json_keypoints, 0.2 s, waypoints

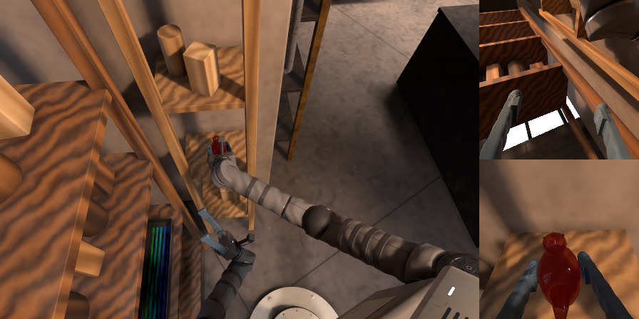R 808 -23 856, 78 -22 -58, -26 -97 1, 58. L 523 166 906, 53 30 79, 85 -24 -48, 112. Camera 197 167 1838, 46 -21 -86, -47 -88 -4
{"right": {"points": [713.7, 3.3, 925.5, 817.8, 14.5, 855.3, 797.6, -60.3, 856.2]}, "left": {"points": [459.5, 129.7, 810.8, 579.3, 150.5, 874.0, 467.4, 181.6, 937.4]}}

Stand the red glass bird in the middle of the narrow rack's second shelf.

{"right": {"points": [737.3, -3.9, 915.0, 840.5, 4.1, 845.6, 823.5, -61.5, 845.8]}, "left": {"points": [459.7, 129.6, 810.8, 579.4, 150.5, 874.1, 467.3, 181.5, 937.4]}}
